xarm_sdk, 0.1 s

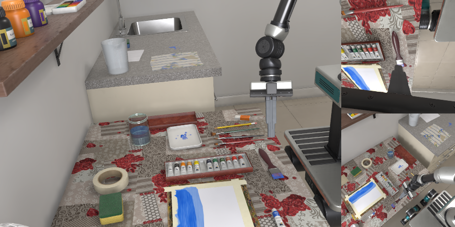R 214 -375 857, 46 -9 -88, 20 98 0, 0. Camera 1195 -662 1432, -90 -2 -43, 2 99 -10
arm.set_servo_cartesian([214.5, -374.6, 856.9, -180.0, 28.0, 168.5])
arm.set_gripper_position(0)

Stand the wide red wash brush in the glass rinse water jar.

arm.set_servo_cartesian([214.5, -374.8, 856.8, -180.0, 28.0, 168.6])
